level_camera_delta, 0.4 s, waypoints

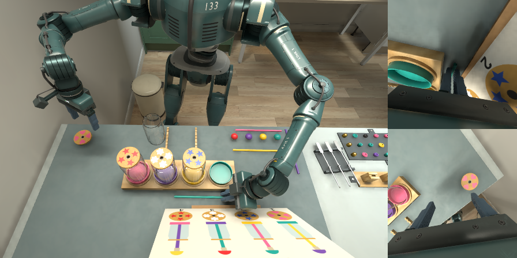R -366 562 385, -8 98 -15, -88 0 48, 86. L 122 699 163, -50 87 1, -1 0 -100, 7. Base. Camera 726, 2 84 53, 100 -2 0

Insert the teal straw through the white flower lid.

R501500500500499500500 L500480500500500500493 B500500500
